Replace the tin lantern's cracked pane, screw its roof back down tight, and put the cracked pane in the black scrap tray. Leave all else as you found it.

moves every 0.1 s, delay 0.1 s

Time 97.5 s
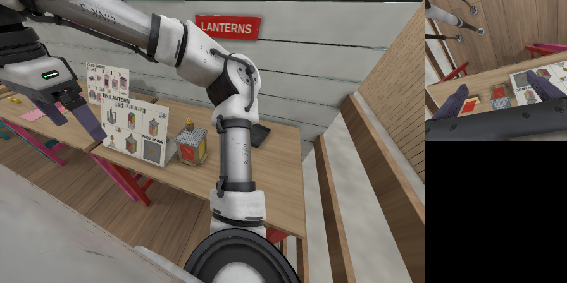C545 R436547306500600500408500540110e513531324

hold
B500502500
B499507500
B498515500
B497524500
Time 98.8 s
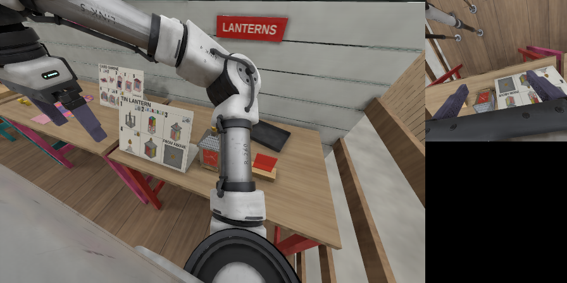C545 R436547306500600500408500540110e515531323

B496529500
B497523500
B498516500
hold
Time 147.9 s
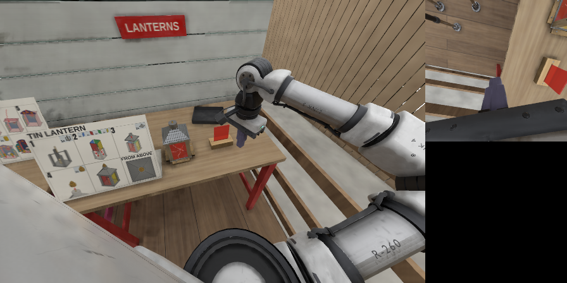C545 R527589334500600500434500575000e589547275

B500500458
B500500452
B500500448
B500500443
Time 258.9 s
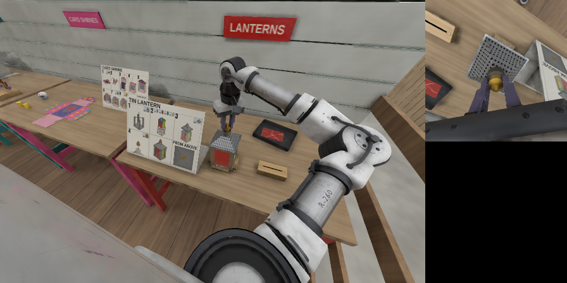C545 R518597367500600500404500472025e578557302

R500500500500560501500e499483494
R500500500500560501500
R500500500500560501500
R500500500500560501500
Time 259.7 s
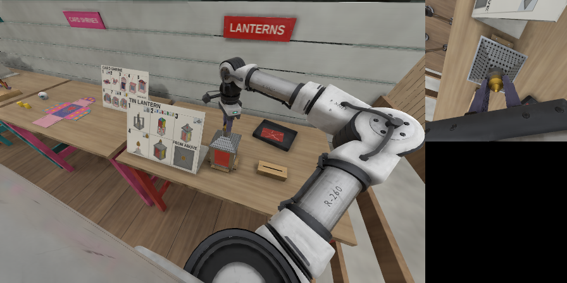C545 R519597367500600500482500598025e576545298

R499500500500561501500e501501499
R500500500500561501500e500499499
R500500500500560500500e501501500
R500500500500560500500
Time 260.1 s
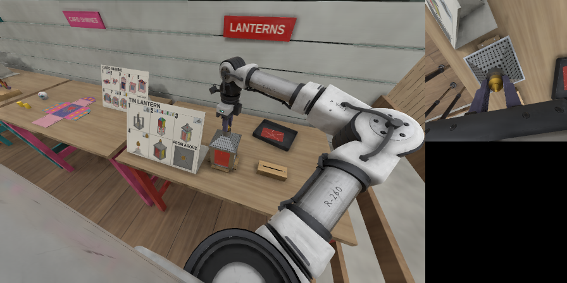C545 R518597367500600500561500579025e576545298

R499500500500560500500e501503501
R500500500500561500500e500501500
R500500501500561500500e501504501
R500500500500560500500e500501500
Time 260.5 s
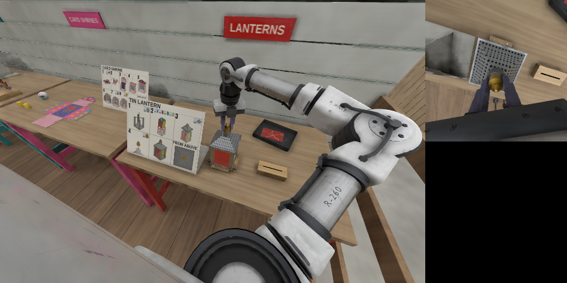C545 R518597366500600500600500508025e576546298

R500500501500560501500
R500500500500560501500e500500500
R500500500500561500500e500500500
R500500500500561500500e501504501
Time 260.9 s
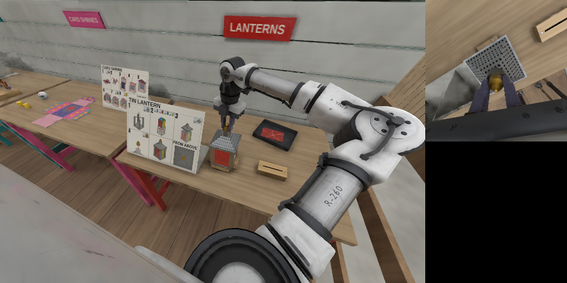C545 R519597367500600500573500431025e576545298

R500500500500561501500e501502500
R500500500500560501500
R500500500500560501500
R500500500500556500512
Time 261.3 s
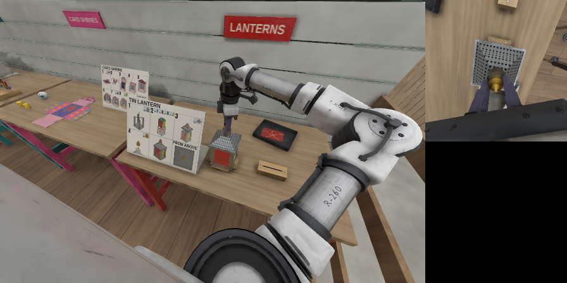C545 R518597367500600500497500400025e576545298

R500500500500537500500
R500500500500516500500
hold
hold
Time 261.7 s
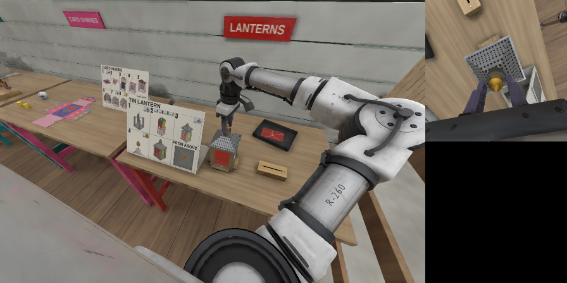C545 R518597367500600500446500416037e574539297

hold
R500500500500476500500e504511503
R500500500500453500500
R500500500500441500500
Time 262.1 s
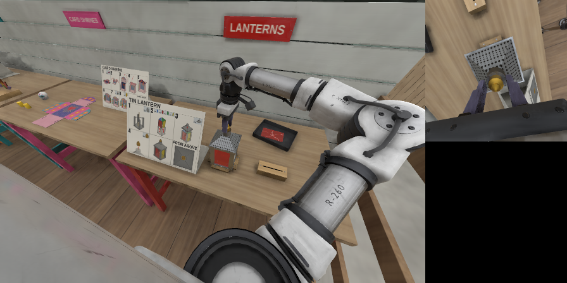C545 R518597367500600500464500407037e575541297

R500500500500440499500
R500500500500440499500
R500501500500439500500e504519505
R500500500500440500500
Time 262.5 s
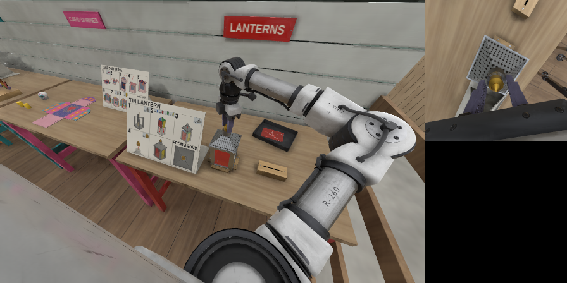C545 R518597367501600500544499410037e576548299

R500500500500440500500
R500500500501440500500
R500500500501439500500
R500501500500439500500e501500499
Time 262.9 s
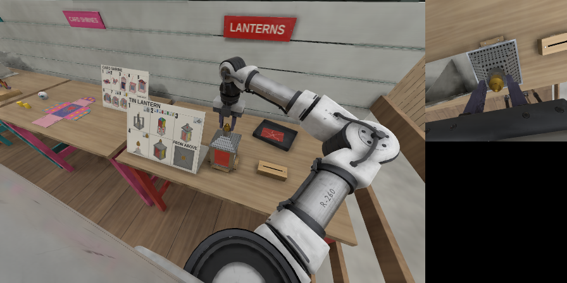C545 R518597367500600500596500473037e578554301

R500500500500440499500
R500500500500440499500
R500500500500440500500e500498499
R500500500500440500500
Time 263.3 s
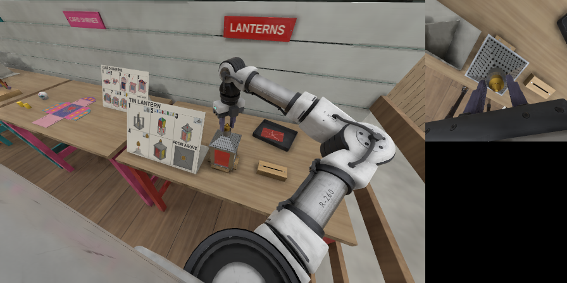C545 R518597367501600500584500554037e578556302

R500499500500440500500
R500500500500439500500e500500500
R500501501500439500500
R500500500501440500500
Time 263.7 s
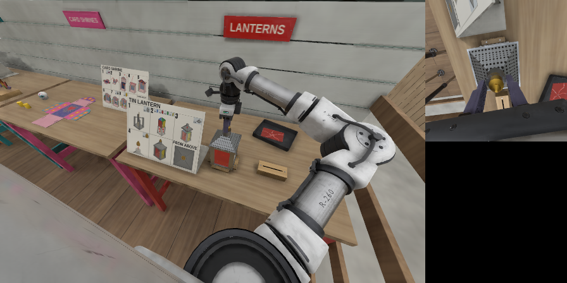C546 R518597367500600500517500599037e578556301

R500500499500440500500e500498499
R500500500500440500500
R500499500500440500500e500500500
R500500500500439500500e500497499
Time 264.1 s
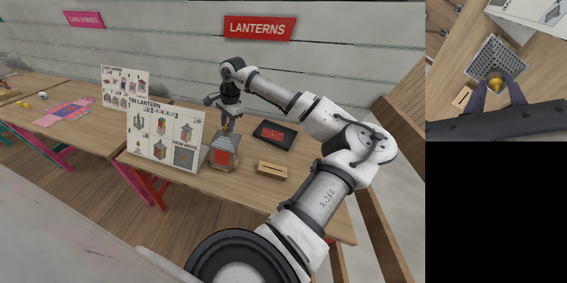C545 R518597367500600500438500578037e578555301

R500500500500439499500
R500500500500440499500
R500501500500440500500
R500501501500440500500
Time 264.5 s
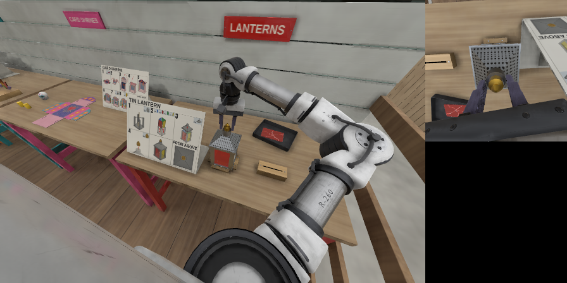C545 R518597367500600500400500507037e578556302

R500500499500443500500
R500500500500463500500
R500500500500484500500
hold
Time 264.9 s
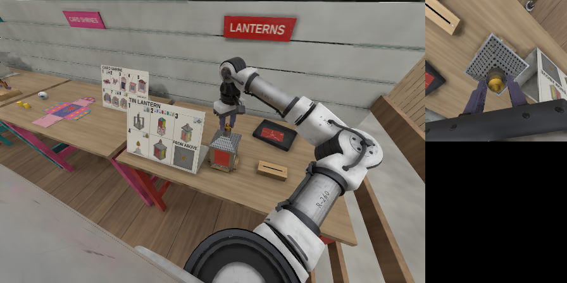C545 R519597367500600500416500446037e578561303

R500500500500500500463
hold
hold
hold
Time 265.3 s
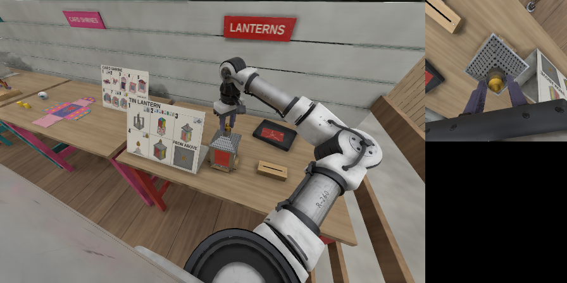C545 R518597367500600500417500445032e578561303

hold
hold
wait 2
R500500500500522500500
R500500500500544500500
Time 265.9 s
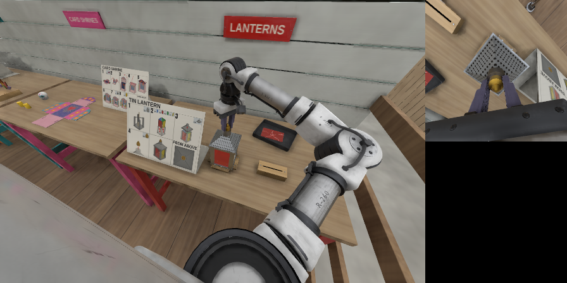C545 R518597367500600500416500446026e578561303

R500500500500556500500e500485495
R500500500500557500500
R500500500500557500500
R500500500500557500500
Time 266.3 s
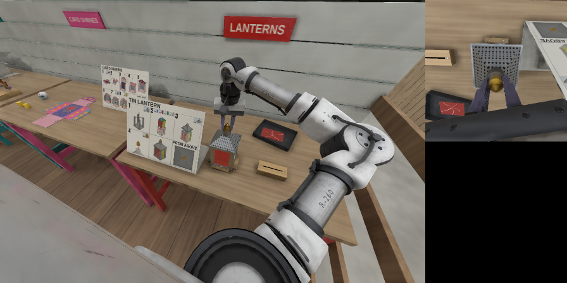C545 R518597367500600500400500509026e578556302

R500500500500557500500
R500500500500557500500
R500500500500557501500
R500500500500557501500
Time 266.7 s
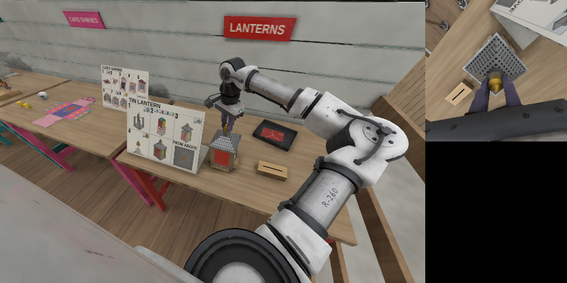C545 R518597367500600500444500583026e577551300

R500500500500557500500
R500500500500557500500e499494498
R500500500500557500500
R500500500500557501500e500497498
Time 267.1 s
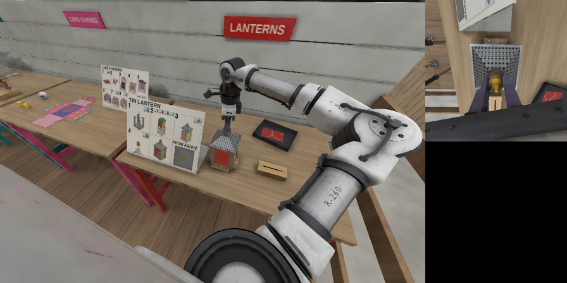C545 R519597367500600500520500598026e576546298

R500500500500557501500e501503500
R500500500500557500500
R500500500500557500500e500501501
R500500500500557500500e500501501
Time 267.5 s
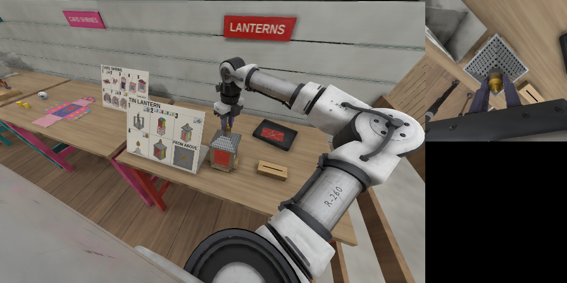C545 R518597367500600500584500555026e576545298

R500500500500557500500e500501501
R500500500500557501500e501504501
R500500500500557501500
R500500500500557501500e500501500
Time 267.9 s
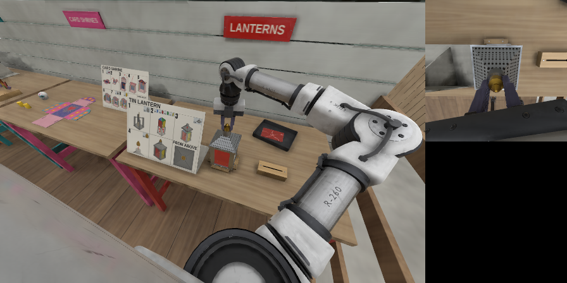C545 R519598367501600500598500479026e576546298

R500500500500557501500e500500500
R500499500500553501500
R500499500500535501500
R500499500500515500500
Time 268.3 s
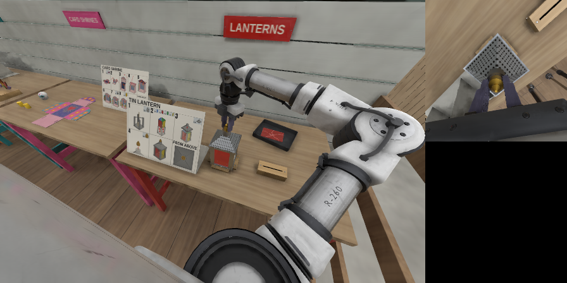C545 R518598367500600500558500419026e576545298

R500499500500504500500
hold
hold
R500499500500501500523
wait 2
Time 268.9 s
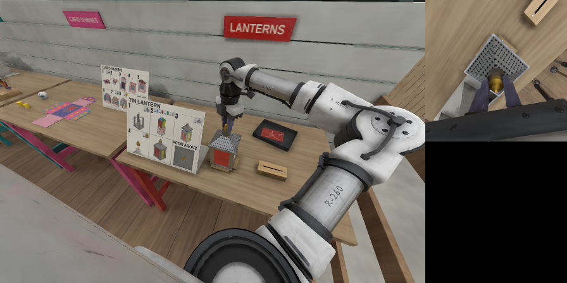C545 R518597367500600500553500415025e576544298

hold
hold
hold
R500496500
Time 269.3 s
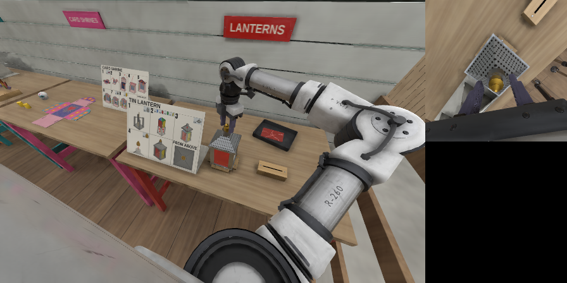C545 R518597367500600500553500415048e576543298

R500487500
R500475500e497493499
R500463500
R500456500
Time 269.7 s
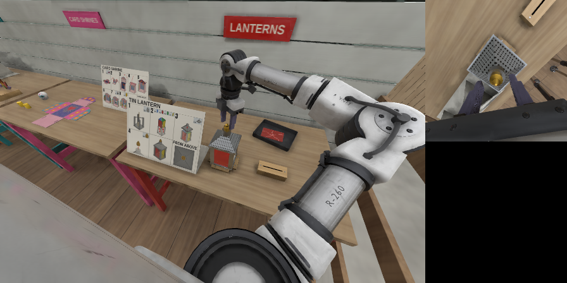C545 R518591367500600500553500415048e575542297

R500453500
R500459499
R499469500e493492502
R500482500e497501504
